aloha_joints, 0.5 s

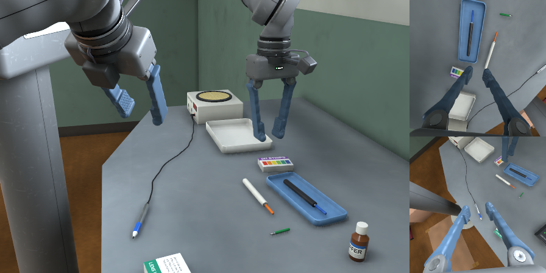R joints 29 69 -19 123 -100 99 113, 395 -238 242, 0 64 -77, 99 -12 -10, 40. L joints 96 10 -110 75 126 -87 32, 581 1 127, 1 0 -100, -83 -55 0, 26. Camera 607 -787 427, -19 91 -37, 98 20 0
[1.683, 0.167, -1.924, 1.311, 2.208, -1.513, 0.552, 0.21, 0.505, 1.200, -0.329, 2.154, -1.753, 1.725, 1.964, 0.32]

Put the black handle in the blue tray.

done
